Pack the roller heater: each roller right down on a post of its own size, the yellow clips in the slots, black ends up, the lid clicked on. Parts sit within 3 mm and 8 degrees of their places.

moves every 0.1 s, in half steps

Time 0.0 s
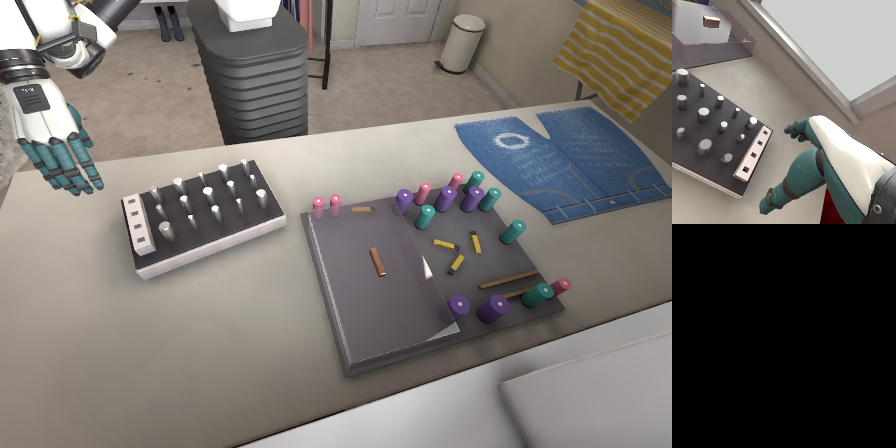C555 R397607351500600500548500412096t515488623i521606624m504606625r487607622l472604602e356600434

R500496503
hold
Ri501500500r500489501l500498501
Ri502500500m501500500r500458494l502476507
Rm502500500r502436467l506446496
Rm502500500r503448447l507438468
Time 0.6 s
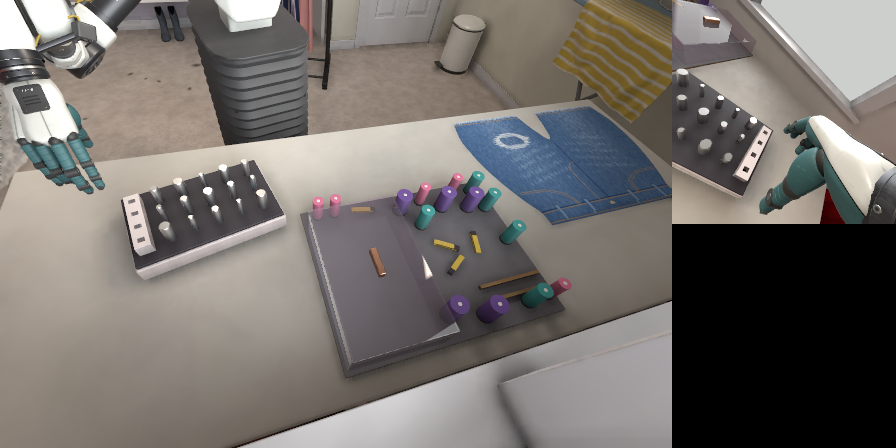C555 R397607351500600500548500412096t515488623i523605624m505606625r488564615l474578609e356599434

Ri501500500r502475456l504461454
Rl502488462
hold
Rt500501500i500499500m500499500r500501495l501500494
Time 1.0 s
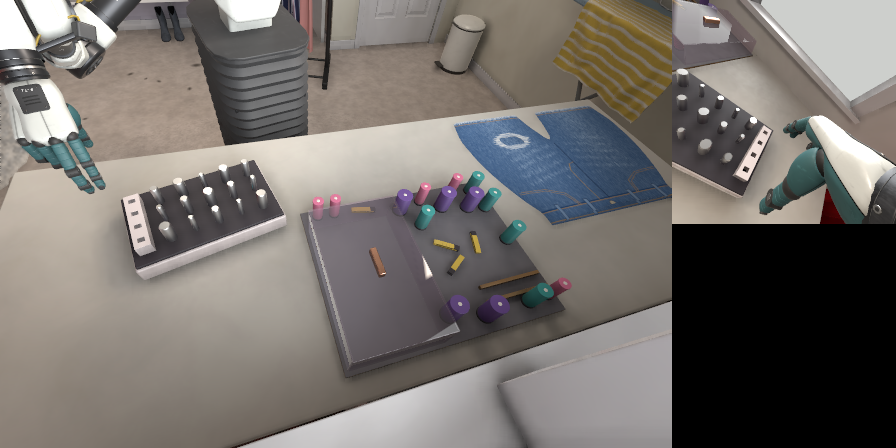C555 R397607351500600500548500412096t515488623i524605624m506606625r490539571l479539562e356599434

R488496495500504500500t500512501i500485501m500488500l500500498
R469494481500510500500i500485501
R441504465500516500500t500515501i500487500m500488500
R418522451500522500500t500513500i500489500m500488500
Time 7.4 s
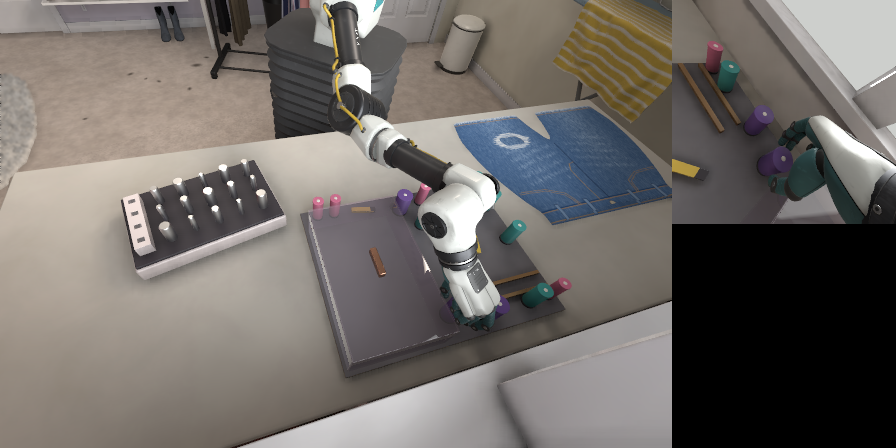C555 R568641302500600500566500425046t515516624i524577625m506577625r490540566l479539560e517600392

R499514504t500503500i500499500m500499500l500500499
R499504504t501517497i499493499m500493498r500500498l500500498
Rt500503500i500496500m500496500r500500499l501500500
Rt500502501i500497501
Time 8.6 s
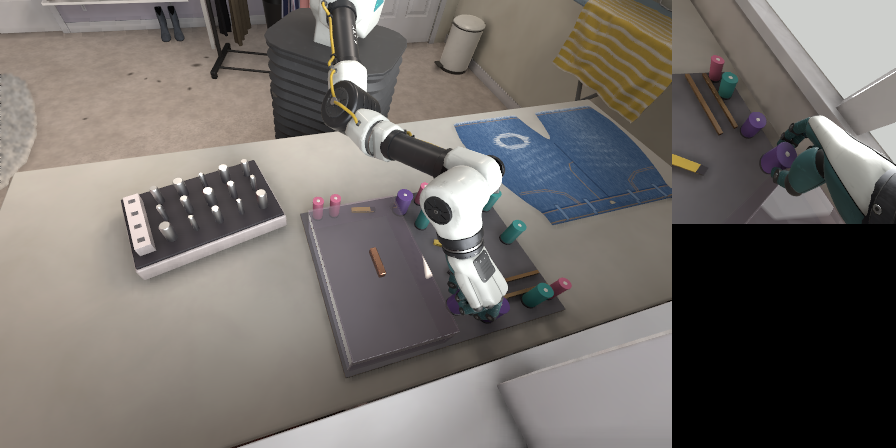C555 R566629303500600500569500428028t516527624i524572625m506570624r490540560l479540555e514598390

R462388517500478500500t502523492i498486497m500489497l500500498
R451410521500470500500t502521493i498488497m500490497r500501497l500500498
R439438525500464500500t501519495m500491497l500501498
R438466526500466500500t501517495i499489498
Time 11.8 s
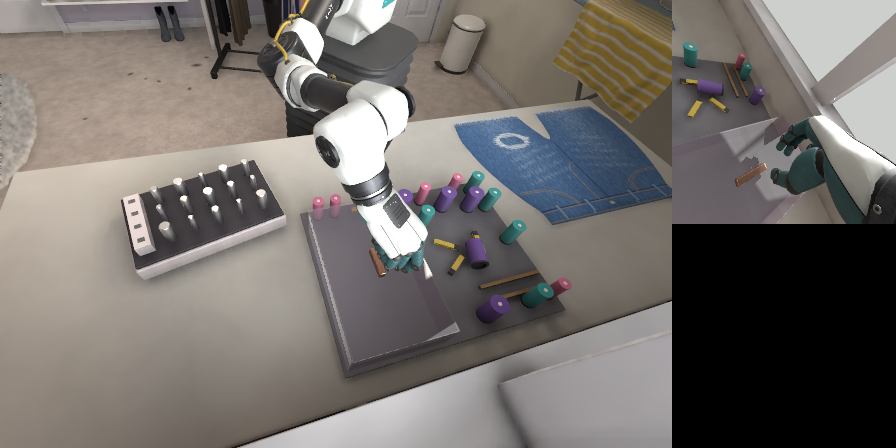C555 R531614314500600500579500439026t515526625i523568626m506567625r490540566l479539560e482583401

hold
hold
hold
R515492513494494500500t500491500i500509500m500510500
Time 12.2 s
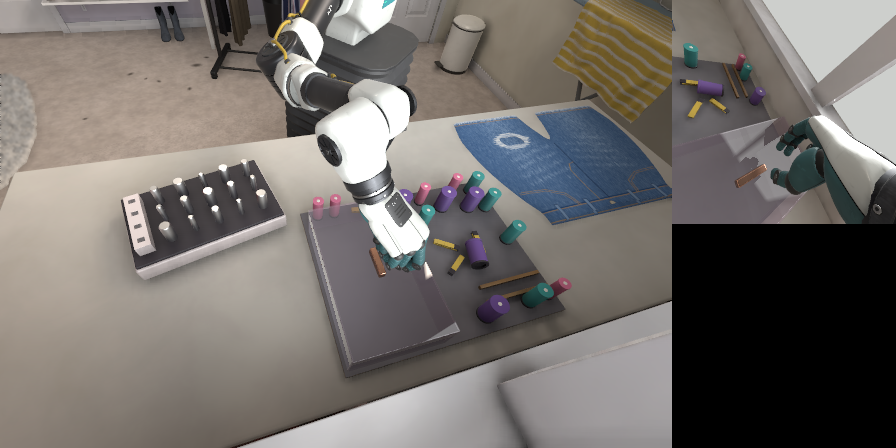C555 R531614314500600500579500439027t515526625i523568626m506567625r490540566l479539560e482582401

R534490521487490502500i500510500
R562500535479482503500t500492500
R580518545476478503500m500503500
R593532551473472503500
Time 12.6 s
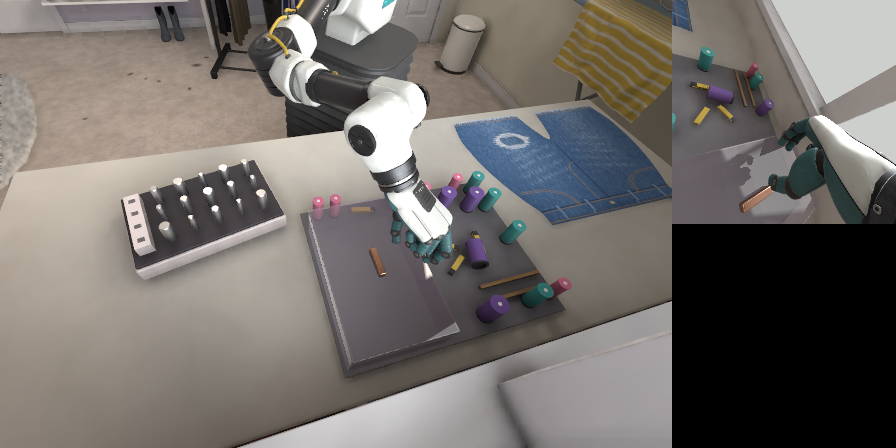C555 R543616320498599487586495449045t515517625i523577626m506577625r490540566l479539560e478582402

R596536551472472502500
R595536549470472504500
R593538551470474504500
R593538551470474504500
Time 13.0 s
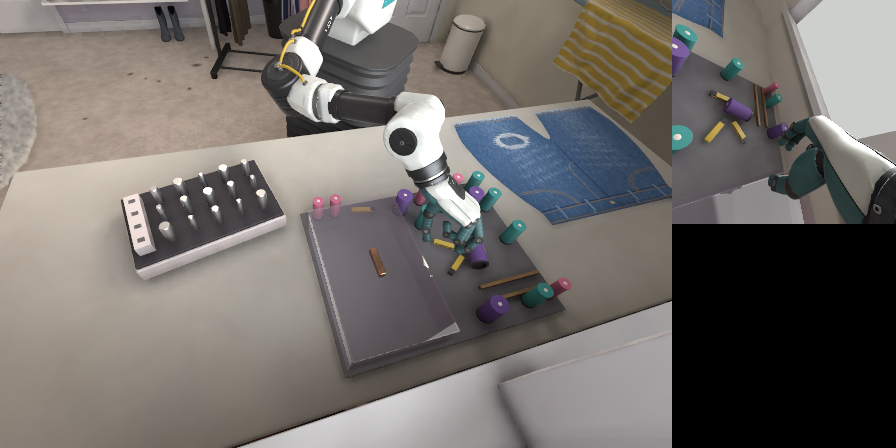C555 R561623328500595468594489467045t515517625i523577626m506577625r490540566l479539560e482595405

R595538549470472504500
R593536548470472504500
R592538547472472502500
R587540546472474502500
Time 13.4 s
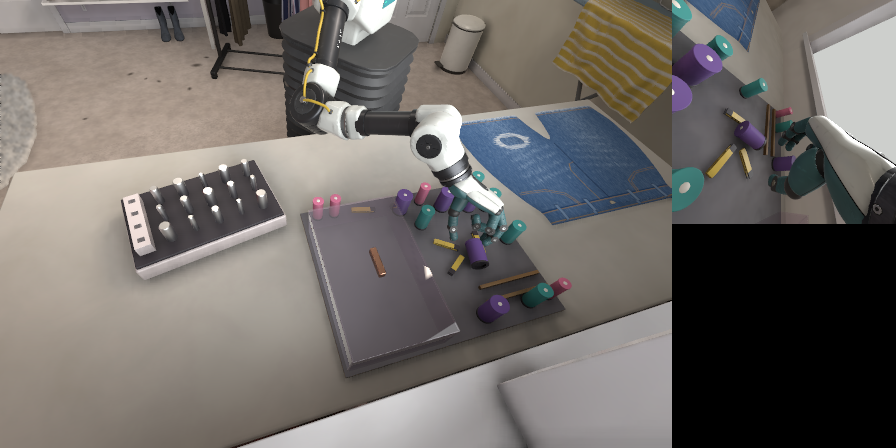C555 R579631336505587451598487487045t515517625i523578626m506577625r490540566l479539560e495613411

R580544542475476502500
R556540533482484503500
R536532520489490501500
R513516509
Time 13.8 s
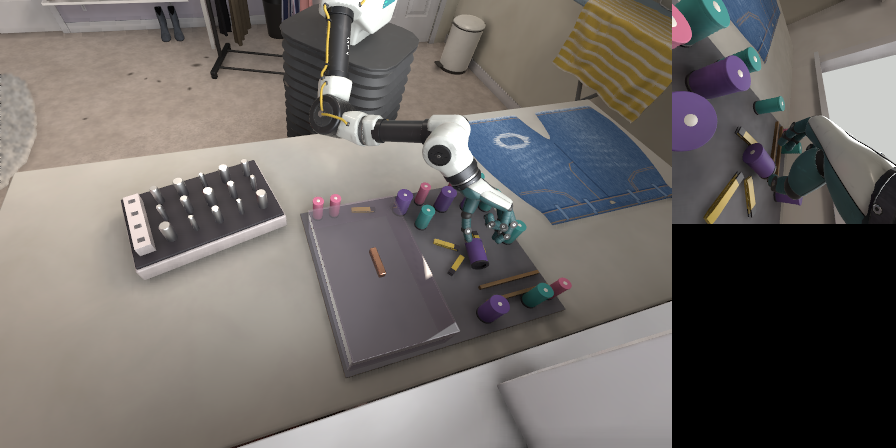C555 R590638341509581443599488499045t515517625i523578626m506577625r490540566l479539560e506624419

R503506505497498500500
hold
hold
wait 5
R500494500
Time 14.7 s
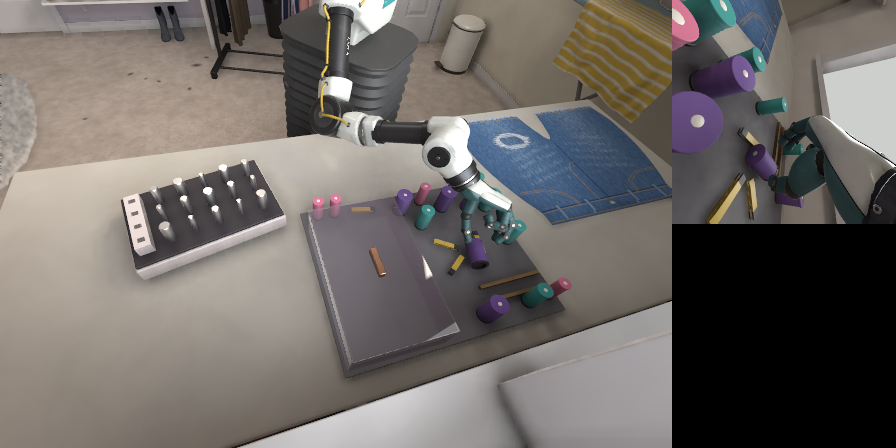C555 R590639341509581442599488499045t515517625i523578626m506577625r490540566l479539560e507624420

hold
hold
hold
R500474503
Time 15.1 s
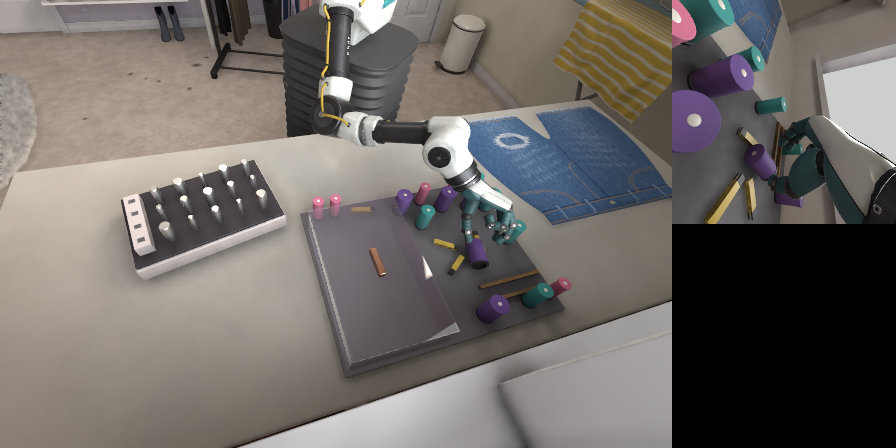C555 R590639341509581442599488499045t515517625i523578626m506577625r490540566l479539560e507624420

R500452503
R500440503
R499448504
R500468503
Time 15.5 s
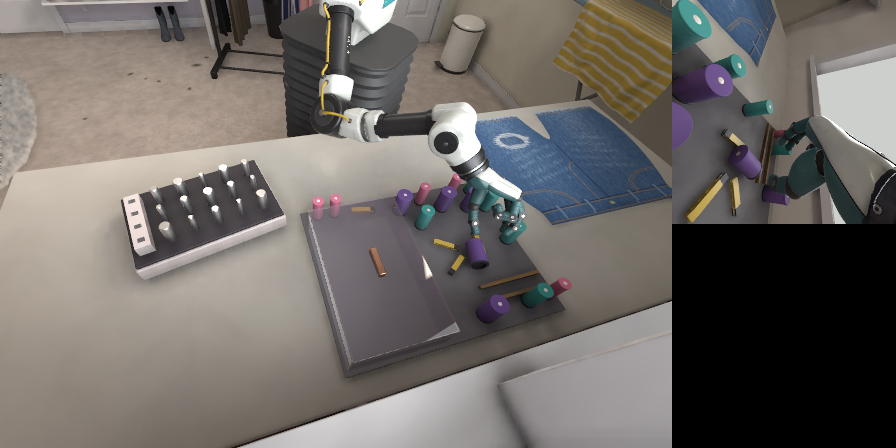C555 R590629341509581442599488499046t515517625i523578626m506577625r490540566l479539560e507622417

hold
R499496502
hold
hold
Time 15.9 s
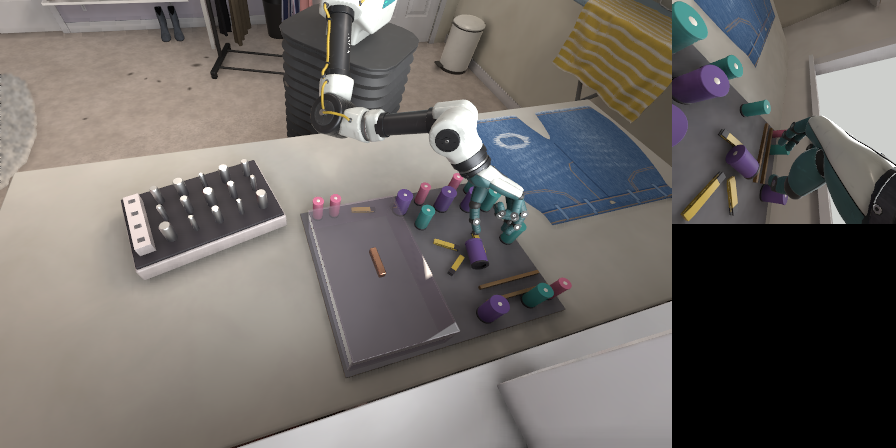C555 R590629341509581442599488499046t515517625i523578626m506577625r490540566l479539560e507621416

hold
hold
R503518503
R504542501
R504564501
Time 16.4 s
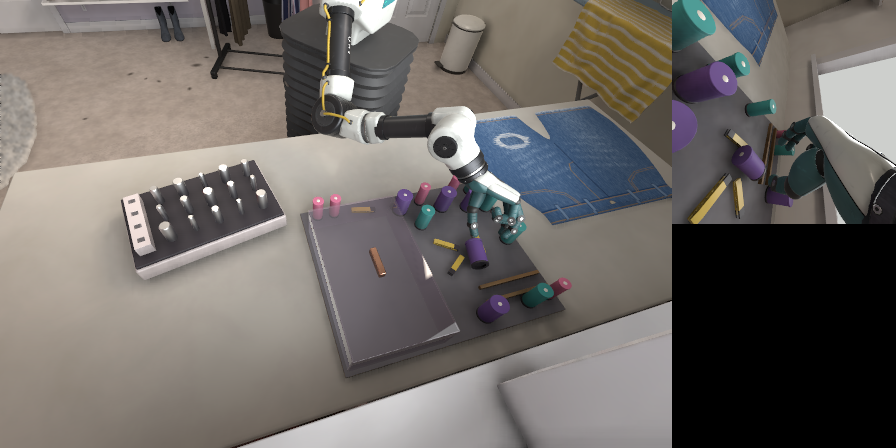C555 R591634341509581442599488499046t515517625i523578626m506577625r490540566l479539560e508622418

R504566501500498500500
R503560503
R502546501
R499536502
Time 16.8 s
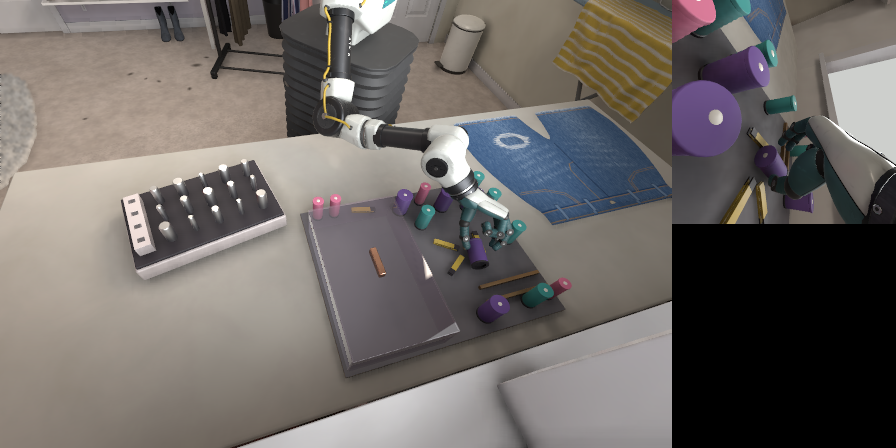C555 R591645340510581443599488500046t515517625i523578626m506577625r490540566l479539560e509626421

R499526502t500507500i500494500m500495500
R500518503
R500506503t500507500i500494500m500495500
Rt500501500
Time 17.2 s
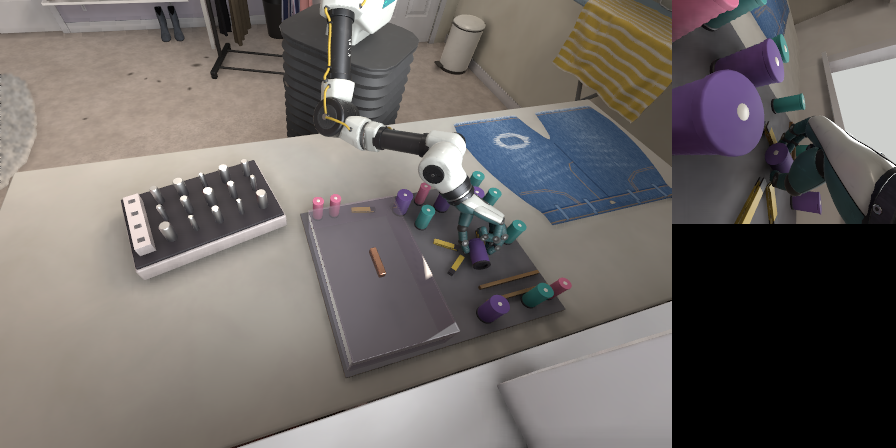C555 R591649340510581442599488500034t515523625i523572626m506572626r490540566l479539560e509627423

Rt501508498i500495499m500497499r500501499l500500499
Rt501514496i500492498m500494498r500500497l501500497
Rt502516496i500492498m500493498
Rt501515496i500491498m500493498r500500497
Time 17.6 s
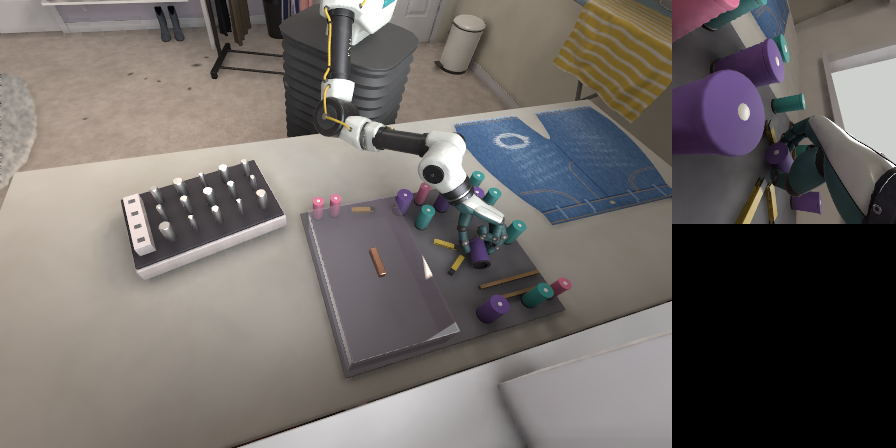C555 R591649340510581442599488500031t515525624i524571626m506571625r490540564l479539557e509627423

R499482504t502518495i499490497m500491497r500500497l501501497
R497458503503500500500t502519495i499489497r500500497
R491436508511500499500t501516496i499491498m500492498r500500497
R481432513527502499500t501513497i499493499m499494498r500500497l500500498
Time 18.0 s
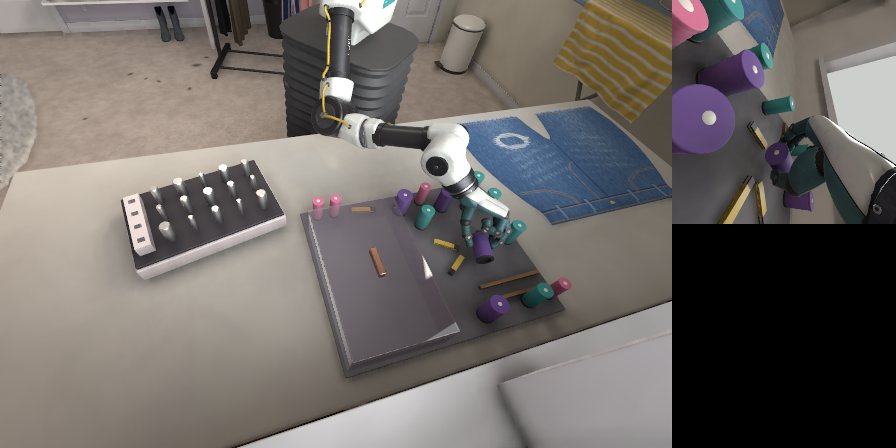C555 R590642341510584446599488499031t515525624i524571625m507571625r490540560l479540554e508625420

R473442519538502498500l500500498
R469452521544502498500t501514497r500501497l500500498
R469458521544502498500t501516496i499491498m500493498l500501498
R469462521545502499500t501514497i499492498m500494498
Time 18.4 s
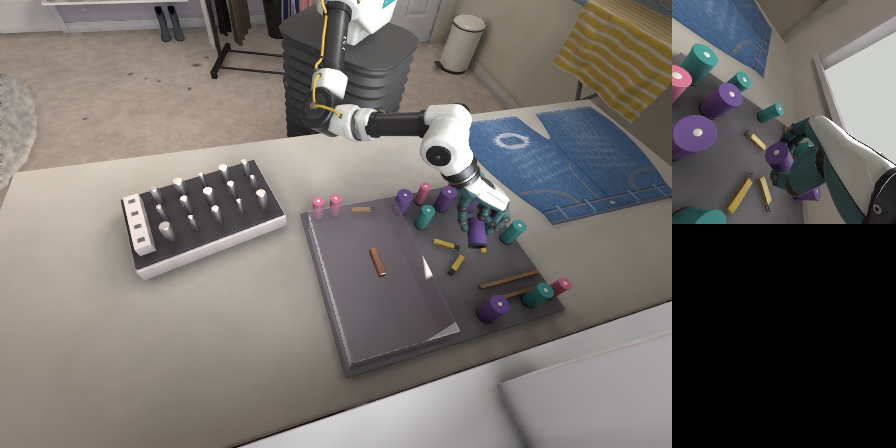C555 R585634345510595471599487494031t515525624i524571625m506571625r490541557l479540552e502616412

R469462521545502499500t501512497i499493498r500501499
R469462521547500498500t501514496i499492498l500501499
R469464521544500498500t501516496i499491498m500493498r499501499
R469464521544502498500i499492498r499501499
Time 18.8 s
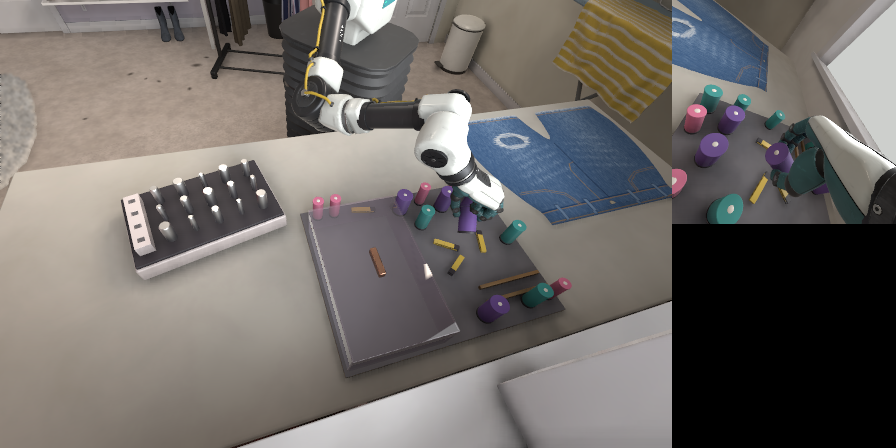C555 R579628350511599500599489490031t515524624i523570625m506571625r490542556l478541551e497606406

R469466521544502498500t501515496m500494498r499501499
R469466521545502499500r500502499
R469466521545502499500t501516496m500493498
R469466521544502498500t501515496r500501500
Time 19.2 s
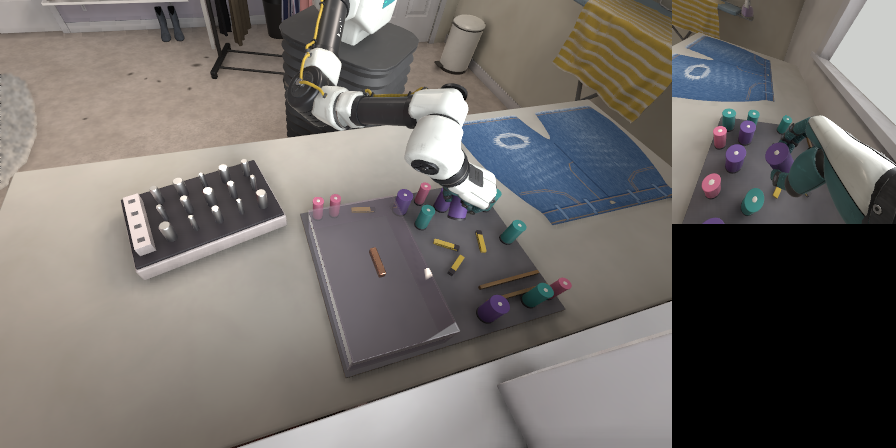C555 R573622355512595529599492486031t515524624i523570625m506571625r490543556l478542550e495600403

R469468521544502498500
R469468521544500498500
R469468521545500499500
R468470522545502499500
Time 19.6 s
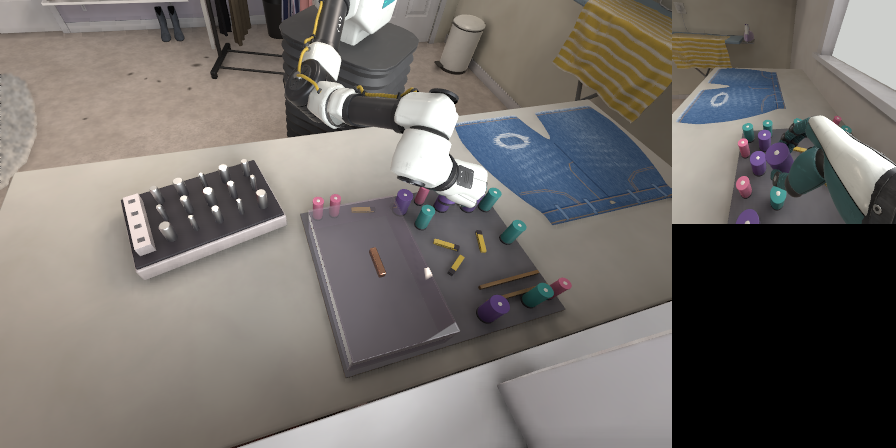C555 R568616359514582555598495483031t515524624i523570625m506571625r490543556l478542550e495595401

R469472524544502498500
R469476524544502498500
R475486520535500499500
R480500514527500499500
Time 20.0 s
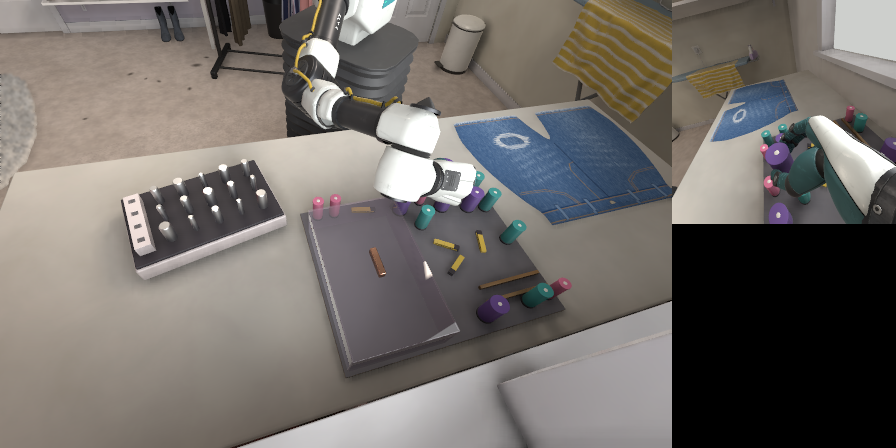C555 R562612363515565574598498481031t515524624i523570625m506571625r490543556l478542550e493593401

R488506511516500500500
hold
hold
R499496504500500500500
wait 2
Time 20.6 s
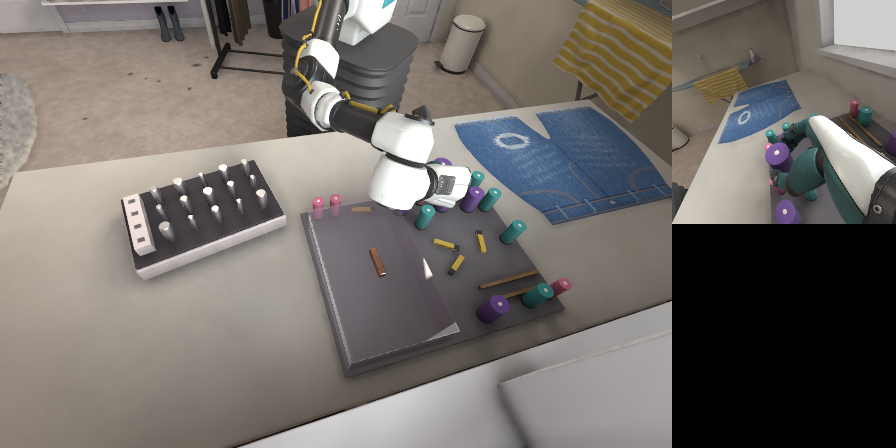C555 R561614364516561578598499481031t515524624i523570625m506571625r490543556l478542550e493593401

B497496493
B491490480
B484483466
B478477453
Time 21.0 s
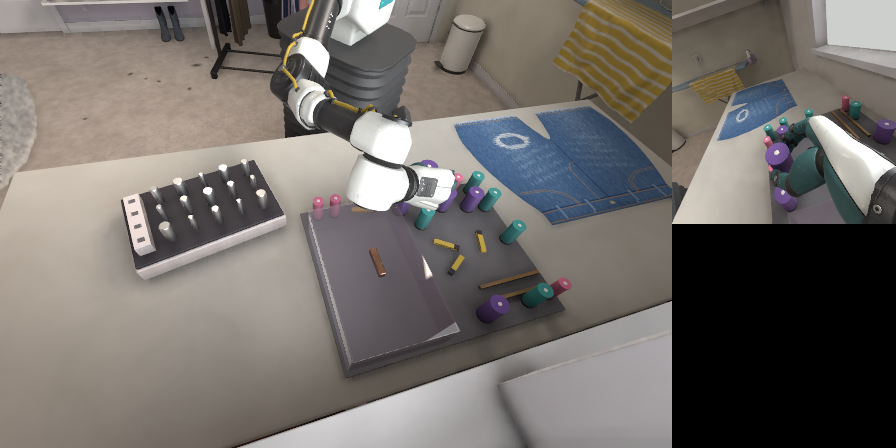C555 R550614361519561577597500476031t515524624i523570625m506571625r490543556l478542550e483593401

Rt502516496 B474472443
B471470438
B470469436
B471470438
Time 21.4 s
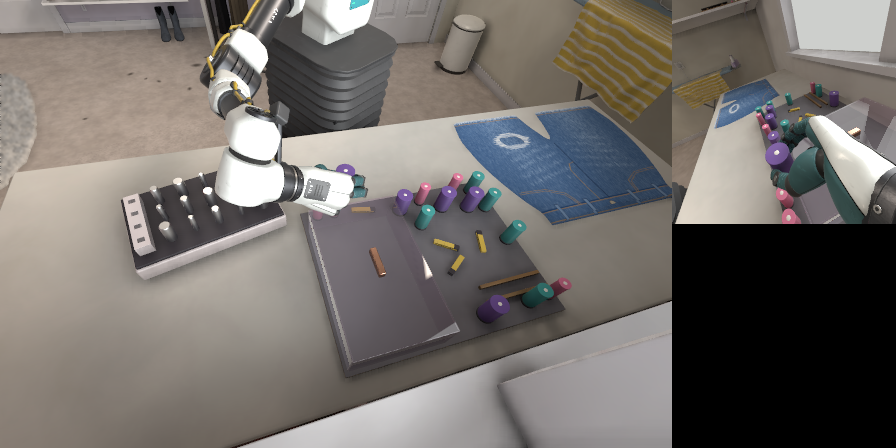C555 R505614356532561573592499460031t515524624i523570625m506571625r490543556l478542550e447593407

B473473442
B478477452
B484483464
B491489479
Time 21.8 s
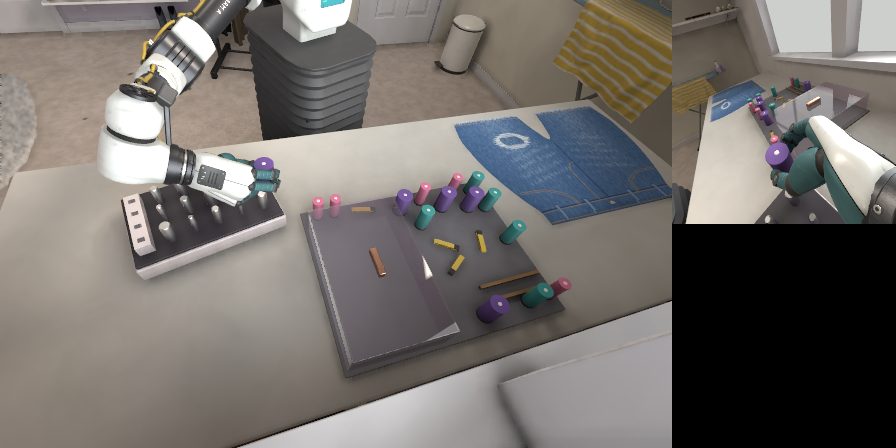C555 R468613358542561567585499447031t515524624i523570625m506571625r490543556l478542550e418593416

hold
hold
hold
hold
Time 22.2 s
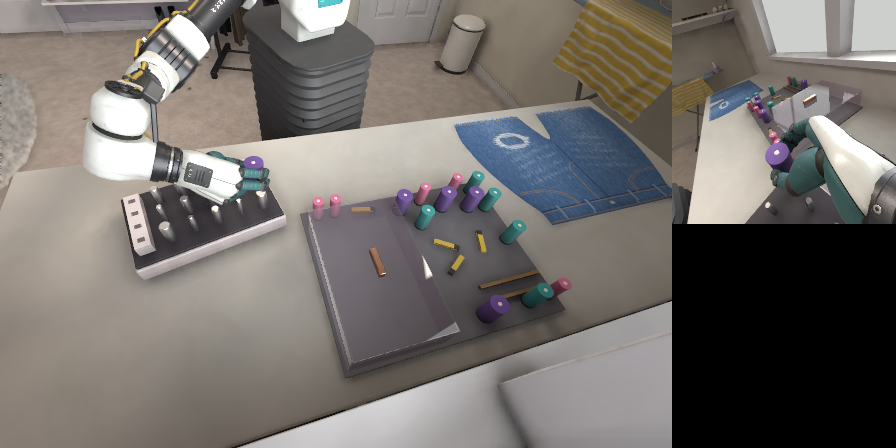C555 R466613358543561567584499446031t515524624i523570625m506571625r490543556l478542550e416593417

hold
hold
hold
hold
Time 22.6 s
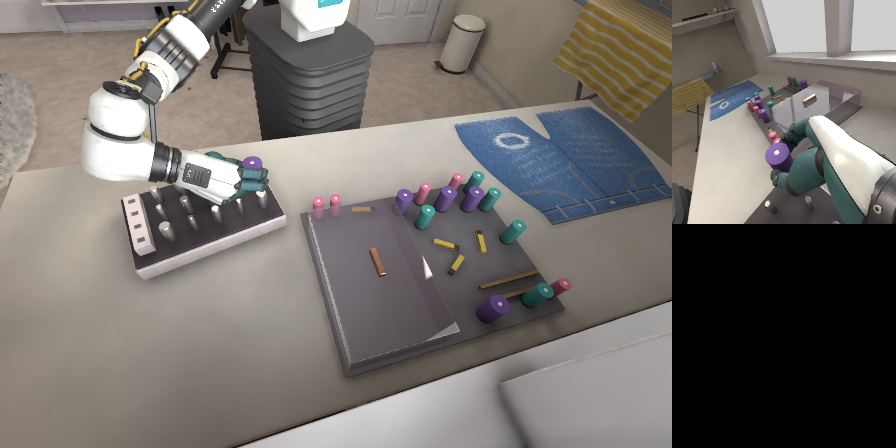C555 R466614358543561567584499446031t515524624i523570625m506571625r490543556l478542550e416593417

hold
hold
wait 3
R500496506
hold
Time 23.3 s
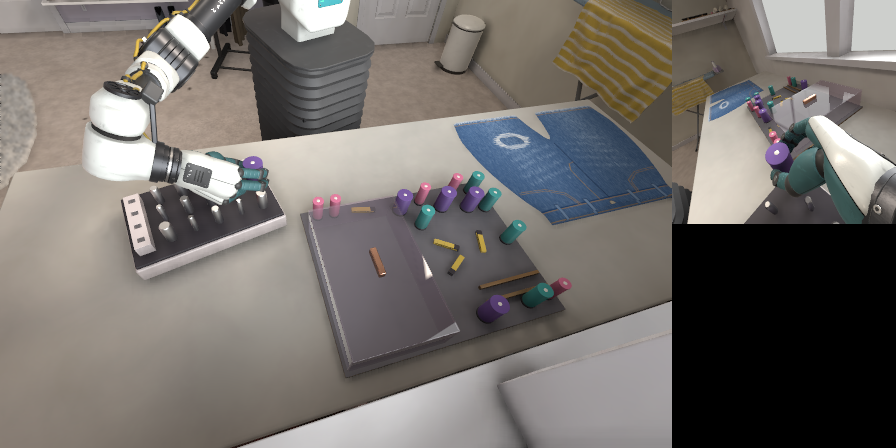C555 R466614358543561567584499446031t515524624i523570625m506571625r490543556l478542550e415593417

hold
R499496504
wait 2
R502514510
R505530515
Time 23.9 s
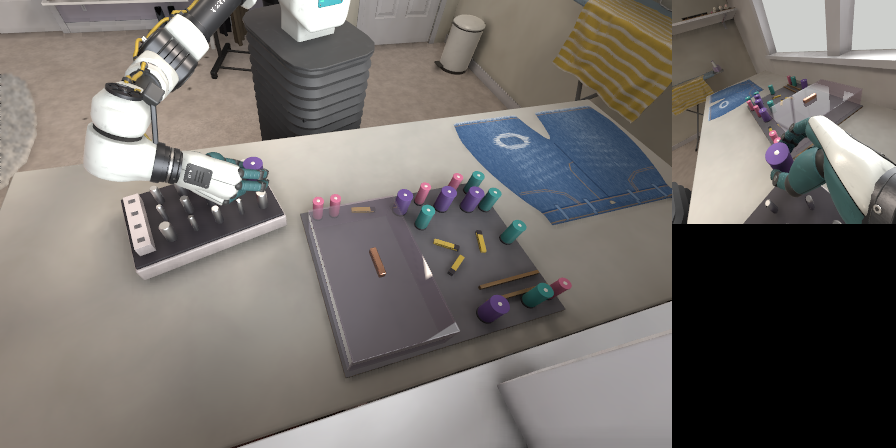C555 R466615359543561567584499446031t515524624i523570625m506571625r490543556l478542550e415593417

R507538514
R503534508
R502530504
R502524504
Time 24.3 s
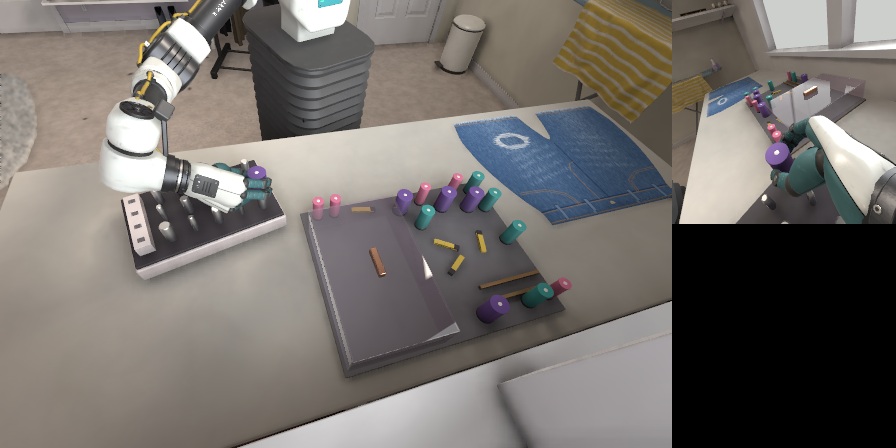C555 R466623360543561567584499446031t515524624i523570625m506571625r490543556l478542550e415596419

R502514504
hold
hold
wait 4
R499514504
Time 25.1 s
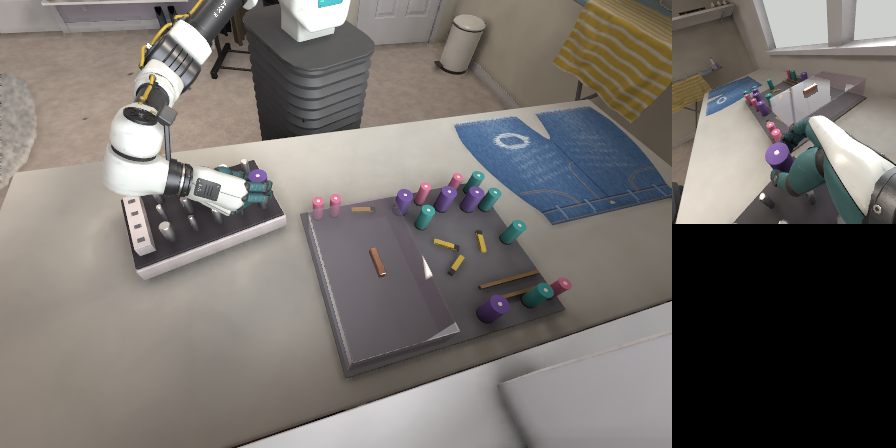C555 R467624360543561567584499446031t515524624i523570625m506571625r490543556l478542550e415597419

R499534504t502512497i500494499m499495498
R502546504t501504500i500498500m500498500
R502540504t500501500i500499500m500499500
R502522504t500501500i500499500
